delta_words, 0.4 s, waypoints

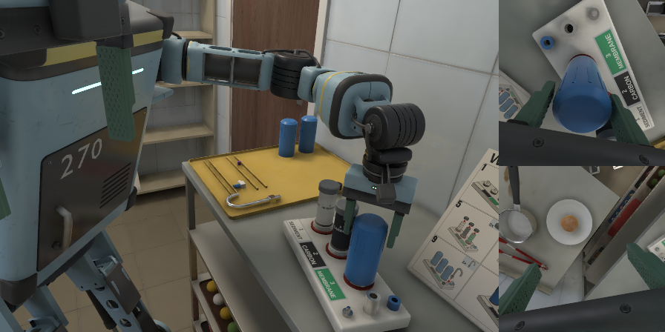R -120 104 221, 0 100 0, 30 0 95, 110. L 234 392 531, 1 100 1, -87 1 49, 67. Base. Camera 536, 2 44 90, 100 -4 0

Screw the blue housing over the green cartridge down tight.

R right 0 L left 1 ccw 50 B500500500
